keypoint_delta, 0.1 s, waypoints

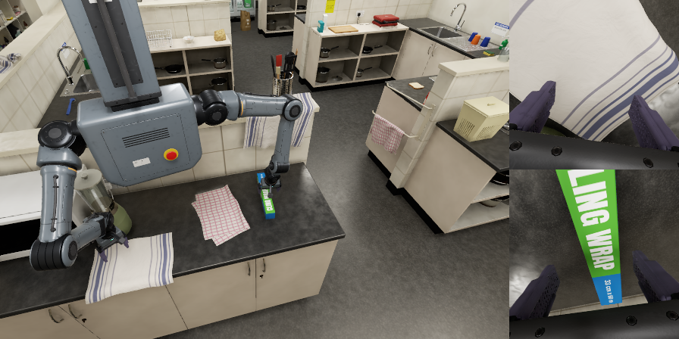R 74 1146 1056, -4 94 34, -99 0 -14, 94. L -651 1146 671, -5 99 -12, -63 -12 -77, 94. Base. Camera 2139, 0 68 73, 100 0 0

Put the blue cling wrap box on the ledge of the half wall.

R490520520500500501500500499 L500500500 B500500500
